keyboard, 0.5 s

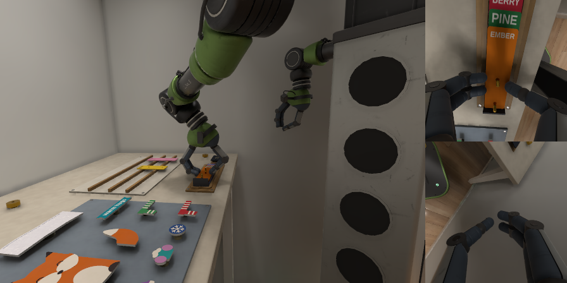R 265 85 815, -31 85 43, -49 -53 69, 6, tips 0 -13 146, 12 11 147, -12 11 147. L -30 202 603, 0 100 1, 99 0 -16, 27, tips 0 22 129, 12 -22 131, -12 -22 131. Base. Camera 218, -1 17 99, 100 3 0

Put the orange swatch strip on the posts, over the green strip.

R> x1 L> z12 thumb 0 10 1 index 0 -10 2 middle 0 -10 1
